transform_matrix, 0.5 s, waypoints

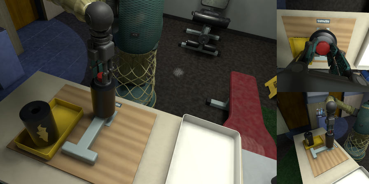R 847 -91 285, 1 0 -100, 51 86 0, 39. Camera 1414 43 778, -71 2 -71, -7 99 9
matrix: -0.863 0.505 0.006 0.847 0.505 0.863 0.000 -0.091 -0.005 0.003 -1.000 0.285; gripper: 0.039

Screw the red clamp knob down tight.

matrix: 0.040 0.999 0.007 0.846 0.999 -0.040 0.003 -0.090 0.003 0.007 -1.000 0.285; gripper: 0.030
